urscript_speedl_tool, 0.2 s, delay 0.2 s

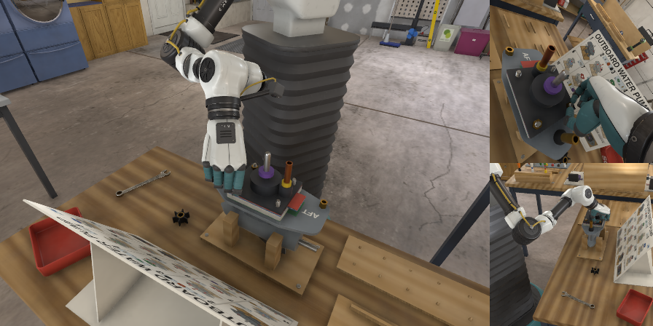R -18 369 400, -1 100 0, 9 0 -100, 2, tips 18 33 106, 19 58 107, 7 43 72, -10 41 64, -21 39 58. Base. Camera 562, 1 61 79, 100 -1 0

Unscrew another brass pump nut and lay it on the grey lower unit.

speedl(in_tool([0.006, -0.008, -0.004, 0.00, -0.01, 1.71]), a=5)
rq_move(249)
set_thumb([-0.002, 0.030, -0.004])
set_index([0.000, -0.024, 0.000])
set_middle([0.000, 0.000, 0.000])
set_ring([0.000, -0.005, 0.004])
set_little([-0.001, 0.000, 0.005])
set_base([0.000, 0.000, 0.00])
